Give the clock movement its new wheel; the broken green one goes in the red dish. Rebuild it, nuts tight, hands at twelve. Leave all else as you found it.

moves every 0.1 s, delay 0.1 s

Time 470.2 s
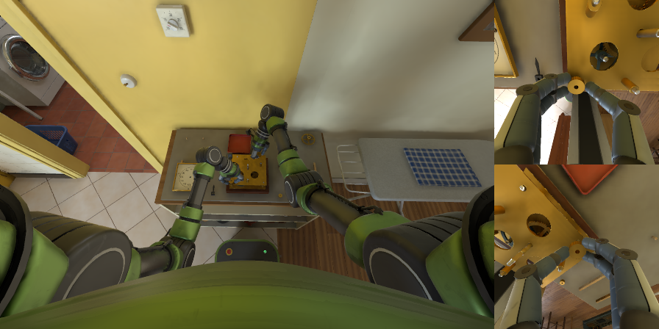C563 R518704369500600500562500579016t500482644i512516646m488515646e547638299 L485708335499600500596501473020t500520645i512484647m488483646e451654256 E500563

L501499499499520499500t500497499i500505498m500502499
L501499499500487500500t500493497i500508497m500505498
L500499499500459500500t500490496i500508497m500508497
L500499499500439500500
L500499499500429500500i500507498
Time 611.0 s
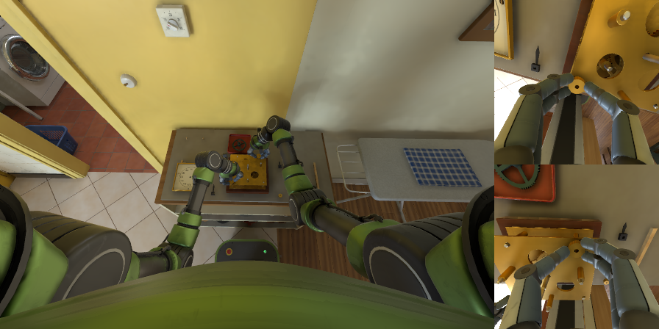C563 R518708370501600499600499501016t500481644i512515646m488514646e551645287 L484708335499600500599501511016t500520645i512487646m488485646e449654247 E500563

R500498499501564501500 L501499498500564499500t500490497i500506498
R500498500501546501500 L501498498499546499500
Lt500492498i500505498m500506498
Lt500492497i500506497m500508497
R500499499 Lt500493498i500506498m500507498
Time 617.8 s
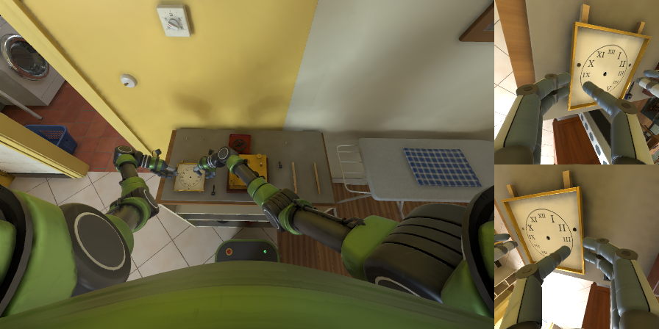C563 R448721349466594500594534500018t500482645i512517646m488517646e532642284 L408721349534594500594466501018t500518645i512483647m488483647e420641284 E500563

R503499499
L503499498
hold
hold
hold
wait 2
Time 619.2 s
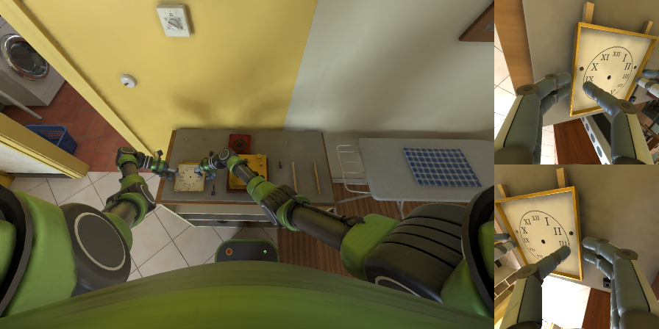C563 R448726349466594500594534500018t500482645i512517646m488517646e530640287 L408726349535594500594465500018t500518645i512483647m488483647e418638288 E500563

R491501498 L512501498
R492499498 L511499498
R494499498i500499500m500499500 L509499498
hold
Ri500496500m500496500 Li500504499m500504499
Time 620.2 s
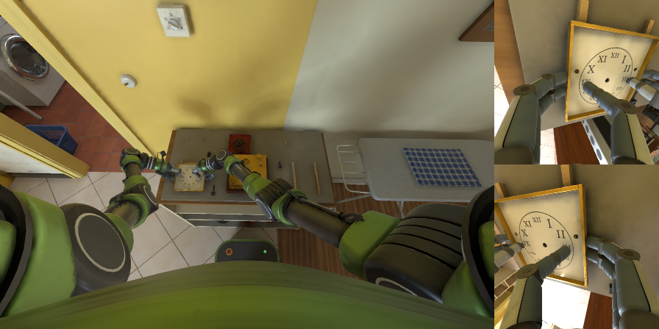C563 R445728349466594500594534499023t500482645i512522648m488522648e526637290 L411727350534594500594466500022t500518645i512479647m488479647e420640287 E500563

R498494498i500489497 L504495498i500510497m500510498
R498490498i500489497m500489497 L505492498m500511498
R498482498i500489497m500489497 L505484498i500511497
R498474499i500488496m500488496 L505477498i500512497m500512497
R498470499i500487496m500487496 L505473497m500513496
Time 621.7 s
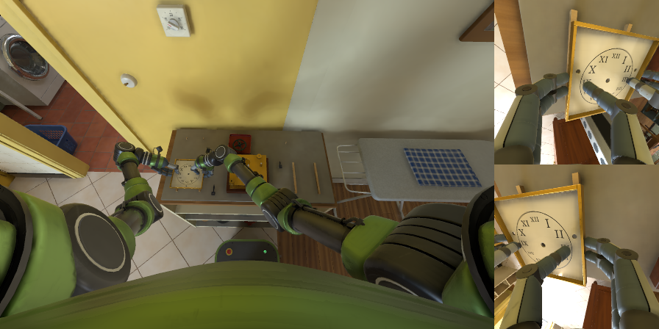C563 R446718349467594499594533500019t500482645i512519647m488518647e530641285 L410716349533594500594467501019t500518645i512482647m488481647e424644281 E500563

R507453516499474501500i500484494m500485494 L521459483499474498500
R517444516499473500500i500484494 L534451483499474498500
R534447512499480500500i500484494 L550452488499481497500m500516494
R548455506m500485495 L562458494i500515495
R559468500499498501500i500484494 L570469500500499498500
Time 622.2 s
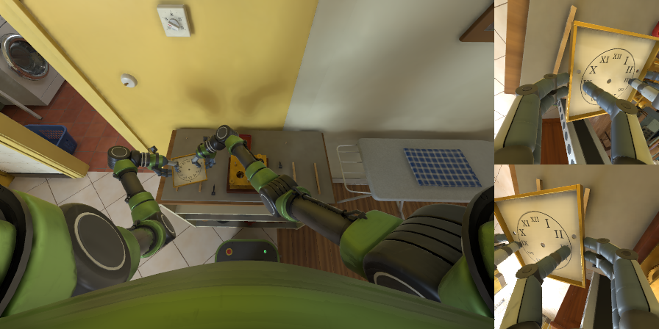C563 R451703355469594489591533526019t500482645i512518647m488518646e530636293 L417703345532594508590467528019t500518645i512482647m488482647e435651265 E500563

R565476497499504501500i500484494 L573477505501505498500m500516494
R567481494499509501500 L574482507501510498500
R568484492499511501500i500483494m500484495 L574484509501512498500m500517494
R568486491500513501500 L575486510500514498500
R569489491500513501500 L576489510500514498500i500516494
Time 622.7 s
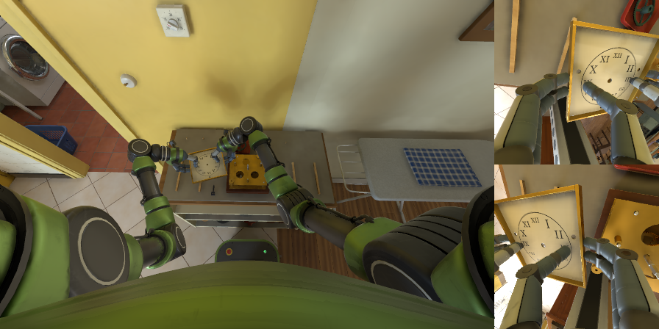C563 R479693355468594491592533520019t500482645i512518647m488518647e546647281 L445693347533594506592467522019t500518645i512482647m488482646e443653260 E500563

R569492491500513501500 L577492511500514498500
R569494491500513501500 L578495510500514498500
R567496493500511501500 L577497509501512498500
R563498494500509500500 L573498507501510498500
R552500496500506500500i500483494 L563500505501507498500
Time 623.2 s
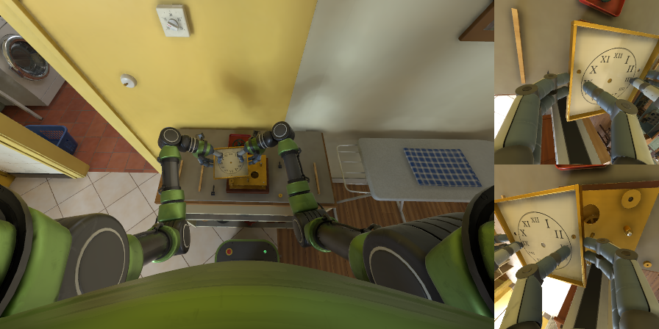C563 R505691353467594496594533505019t500482645i512518647m488518647e555651271 L469691351533594500594467507018t500518645i512483647m488482646e446653265 E500563

R539501496500504501500 L550500503
R522500497500502501500m500483494 L533500501500503498500
L520500499m500517494
R500499498i500482494 L511499499
Li500516494
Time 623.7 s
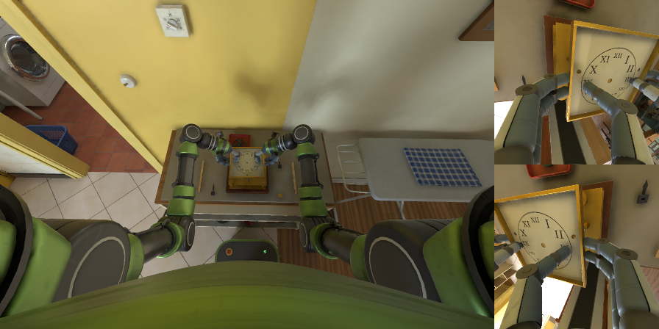C563 R521692353467594498594533499019t500482645i512518647m488518647e558652267 L486692353534594498594466500018t500518645i512482647m488482646e449652268 E500563

hold
R495498498500500501500 Lm500518494
hold
Ri500482493
Lm500518494
Li500517494
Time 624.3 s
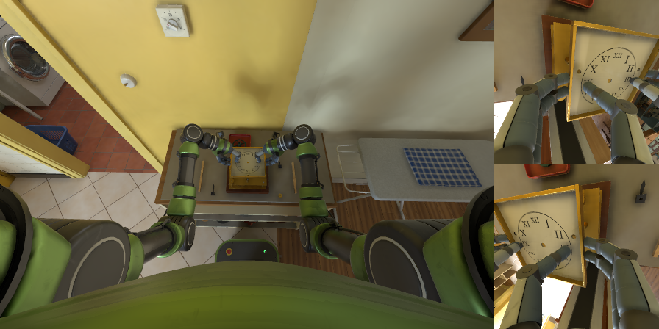C563 R522692353467594498595533499019t500482645i512518647m488518647e558652267 L486692353534594498594466500018t500518645i512483647m488483647e449652268 E500563

Ri500481493m500482494
hold
Rm500482493
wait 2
R494503498500500502500 L506501499501501500500
R494507497500501503500 L506504499501501501500
R494512497500501504500 L506509498
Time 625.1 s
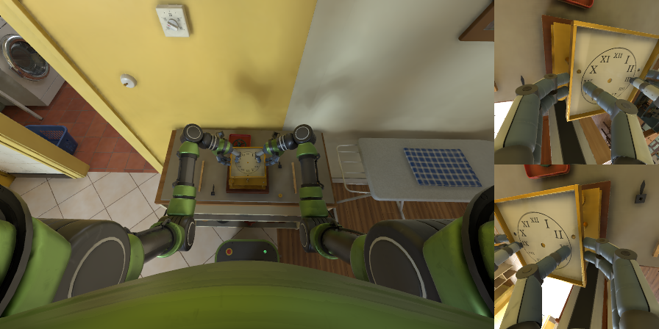C563 R522692353467594498594533499018t500482645i512517647m488517647e559652267 L486692353533594498594467500018t500518645i512483647m488482647e449652268 E500563

R495515497 L506513498500501500500m500519493
R495516497 L506515498
R495516498 L506515498
R494514498 L506514499
R494512498i500482492 L506512499
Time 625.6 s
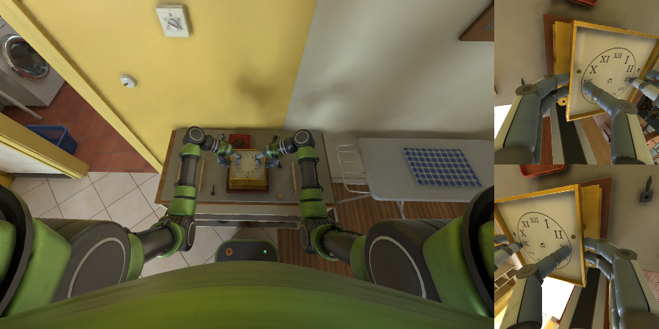C563 R522698352465594498594535498018t500482645i512517647m488517647e559652266 L486697353532595497595468499018t500518645i512482647m488482647e449652268 E500563

R494510498 L506511499i500518494
R494508498 L506509498m500519492
R494505499i500482493 L506506498
hold
R494500499
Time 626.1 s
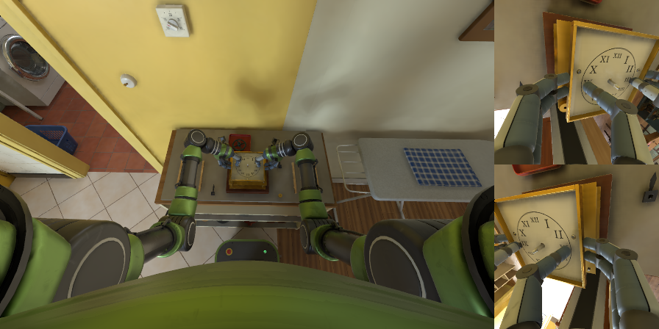C563 R522703352465594498594535498018t500482645i512517646m488517646e559652266 L486702353532595497595468499018t500518645i512483647m488483647e449652268 E500563

hold
hold
R501498498t500494500i500488494m500490494 L499499499t500506500i500511495m500512494
R508498498i500490495m500491495 L493499499i500510495m500511494
R511498498i500491495m500492495 L490499499i500508495m500509494
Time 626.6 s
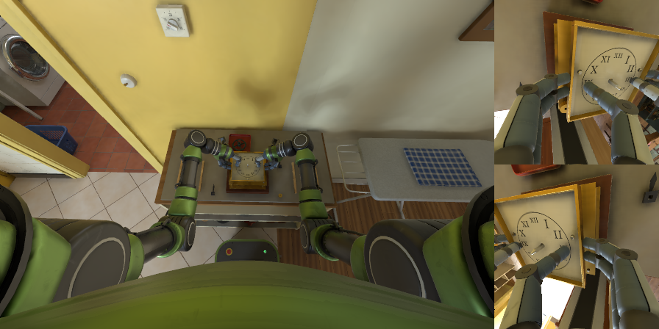C563 R523703352465594498594535498019t500479645i512515645m488515645e559652266 L486702353532595497595468499019t500521645i512484646m488484645e449652268 E500563

R511497498i500495497m500496498 L490497499i500504497m500505496
R508490498i500500499m500501500 L492490499i500499499m500500499
R505484499i500510504m500510504 L495483499i500490503m500490504
R502484499i500512505m500512504 L498484499i500488504m500487505
Ri500511504 Lm500489504
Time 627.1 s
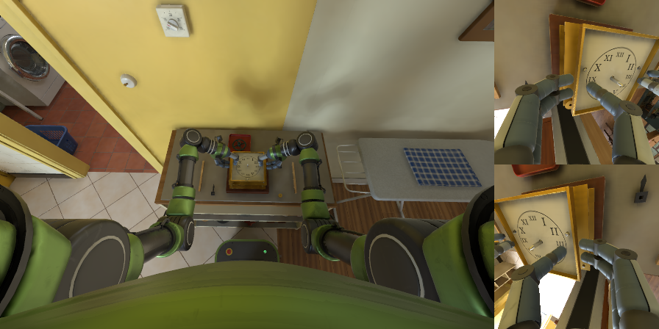C563 R526699352464593498593536498024t500476645i512517645m488517645e560652266 L483698353533594498594467499024t500524645i512483645m488483644e448652268 E500563

Rm500505502 L500495499i500494502m500494502
Rm500503501 Lm500497501
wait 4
R499499499 L499500499
R499500499 L498500499
hold
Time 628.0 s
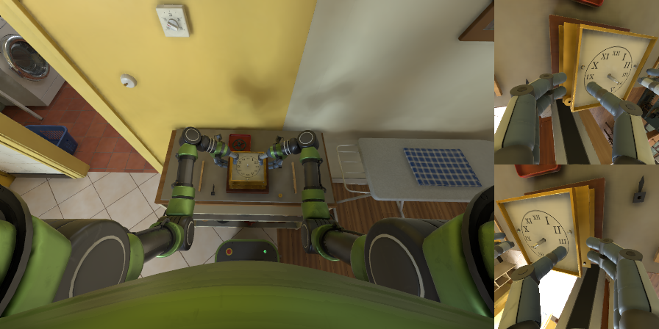C563 R526698352464593498593536498030t500476645i512522647m488523647e560652266 L483697353533594497594467499029t500524645i512477647m488477646e448652268 E500563

R499500499
hold
hold
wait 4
R507496504500500495500t500502500i500499500m500499500 L494497491500500504500t500499500i500501500m500501500
R516494509501500490500t500506498i500496499m500495499 L485497482501499508500t500494498i500504499m500504499
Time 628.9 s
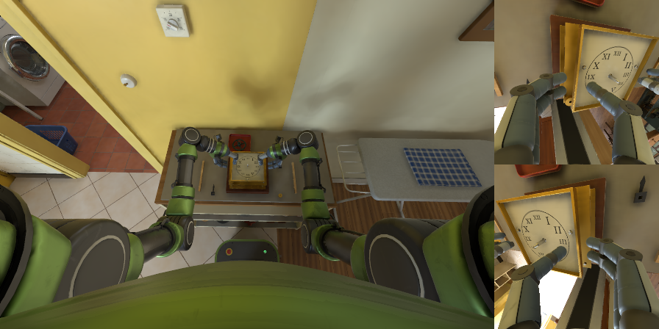C563 R526698352464593498593536498030t500476645i512522647m488523647e559652266 L482697353533594497594467499029t500524645i512477647m488477646e448652268 E500563

R530499518501499485500t500502500i500499500m500498500 L473503468501499512500t500498500i500501500m500501500
R542508525501499481500t500506498i500495499m500495499 L463512456501499515500t500494498i500505499m500504499
R548522529501499478500t500501500i500499500m500499500 L456522448501500518500t500500501i500501500m500501500
R547534529501499476500t500506499i500495499m500495499 L455531447501500519500t500495499i500505499m500505499
R538548523501500481500t500497502i500501501m500501501 L460543453501500517500t500501500i500501500m500500501
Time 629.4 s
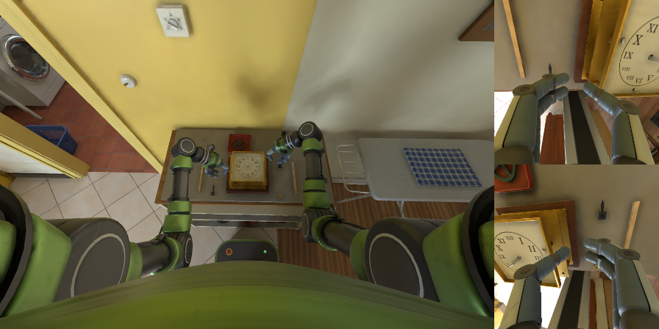C563 R539702361486599499599514499020t500482644i512519646m488519646e560651274 L470701339515599499599485500021t500519644i512481646m488481646e448654256 E500563

R526556516 L468554462501500513500t500502501i500499501m500499501
R515555508t500496501 L479555475
R507546502 L489549486t500502501
R503529500m500501500 L495533494
R501515499
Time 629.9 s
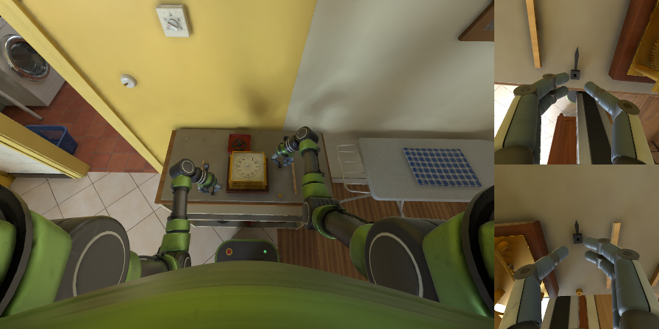C563 R548723367499600499600501499023t500479645i512519647m488520647e561647282 L459722327502600500600498499023t500521645i512481647m488481646e449654242 E500563

R500505499
hold
hold
hold
hold
hold
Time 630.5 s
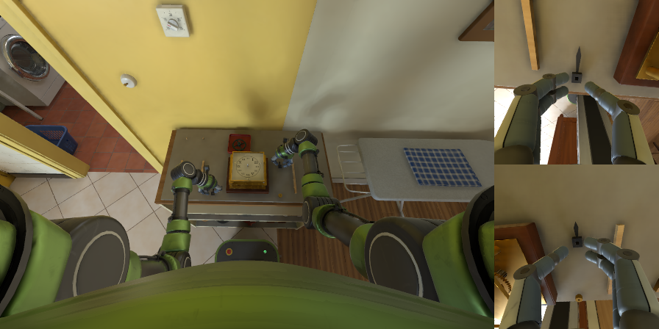C563 R548724367499600500600501499024t500479645i512519647m488520647e561647283 L459724327501600500600499499023t500521645i512481647m488481646e449654242 E500563

hold
R500507499500499500500 L501507499500499501500
R501514499500499499500 L501515499500499502500
R501518499 L501519499
R501516499t500504500i500495500m500495500 L500517499500499501500t500496500i500504500m500504500
R500511499t500505500 L500511499i500505500m500505500
R500506499500499500500i500494500m500494500 Lt500495500i500505500
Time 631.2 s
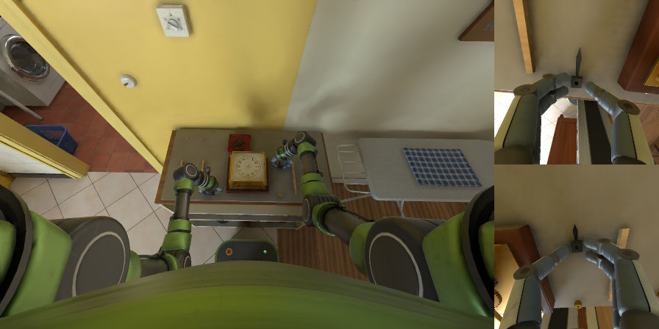C563 R549729367500600500600500500022t500480645i512519647m488519647e561647285 L459729327500600500600500500022t500520645i512481647m488481646e449654243 E500563

Rt500505500i500494500m500494500 Lt500495500i500505500m500505500
R500500499500500500500t500501500i500499500m500499500 Lt500501500i500506500m500501500
Rt500504498i500497498m500497498 Lt500497499i500503499m500502499
R499499499t500506498i500495498m500496498 L500499499t500495498i500504498m500504498
R500494499t500506498 L500494499t500496498i500501498m500502499
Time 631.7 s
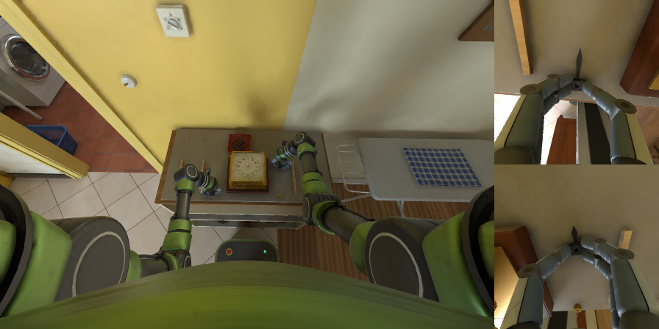C563 R549730367500600500600500500014t500483645i512515647m488515647e561646286 L459730327500600500600500501014t500517646i512486647m488485647e449654243 E500563

R500487498 L500487499
R500480498m500495498 L500480499i500502499
R500477498 L500477499t500497499
R500481499 L500482499
L500489499
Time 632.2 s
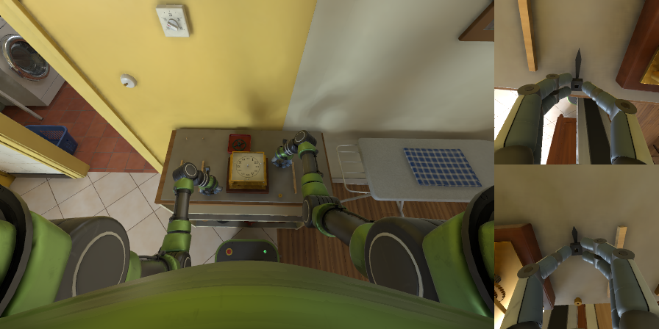C563 R549725366500600500600500500014t500484645i512514647m488515646e561647283 L459725327500600500600500501014t500516645i512485646m488485646e449654242 E500563

hold
hold
hold
hold
R500482498
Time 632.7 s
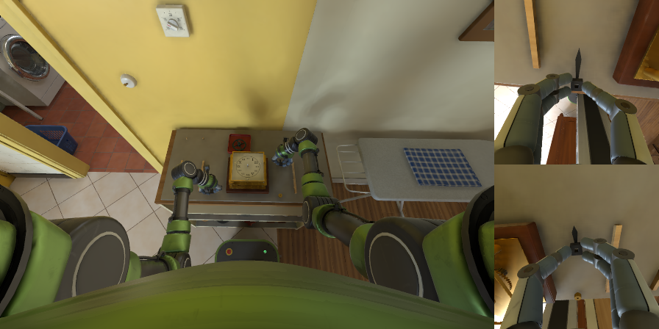C563 R549723367500600500600500500014t500484645i512514647m488515646e561647283 L459723327500600500600500501014t500516645i512485646m488485646e449654242 E500563

R498465498
R489446496
R478438492
R460441487
R446451482500501500500
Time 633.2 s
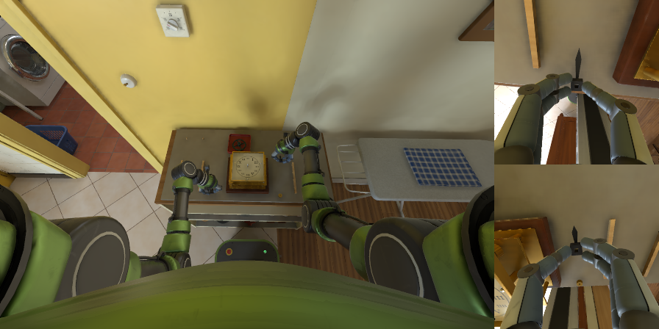C563 R545707366500600500600500500014t500484645i512514647m488515646e559649278 L459723327500600500600500501014t500516645i512485646m488485646e449654242 E500563

R434463478
R428470477499502500500
R426476476
R429480477
R441489480500501501500
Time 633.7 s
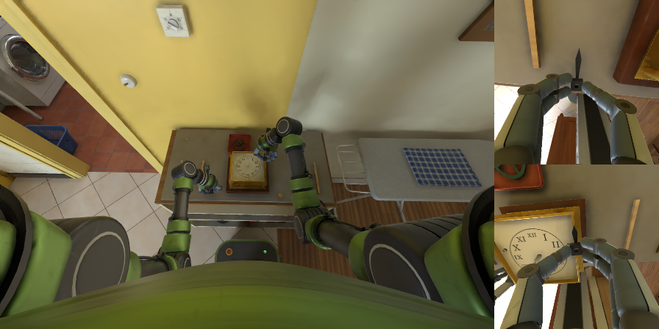C563 R519693358501600499600499499014t500484645i512514647m488515646e553650274 L459723327500600500600500501014t500516645i512485646m488485646e449654242 E500563

R455497485
R473502490i500495498m500496499
hold
hold
hold
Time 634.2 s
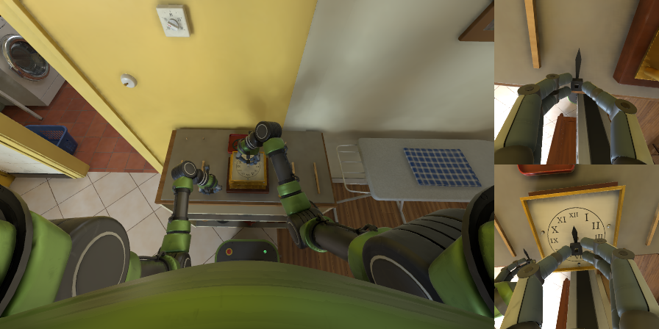C563 R504692353500600500600500498014t500484645i512514647m488515647e550651272 L459723327500600500600500501014t500516645i512485646m488485646e449654242 E500563

hold
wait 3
R501505498500501500500
R501510498
R501515497
R501516498
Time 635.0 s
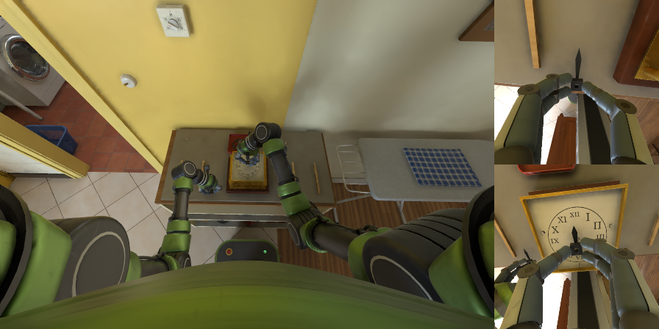C563 R504694353500600499600500497014t500484645i512514647m488515647e550651272 L459723327500600500600500501014t500516645i512485646m488485646e449654242 E500563

R501512499
hold
hold
R500500499
hold
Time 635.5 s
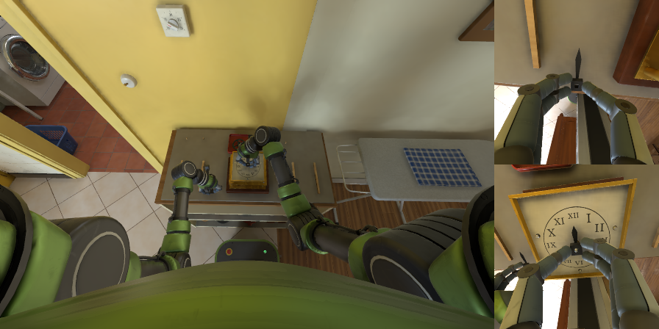C563 R504698353500600499600500497014t500484645i512514647m488515647e551651271 L459723327500600500600500501014t500516645i512485646m488485646e449654242 E500563

hold
R500507499
R500513499t500504498i500496499m500497499
R500513499t500501500i500499500m500499500
Rt500499500i500501500m500501500
Rt500498500i500502500m500502500
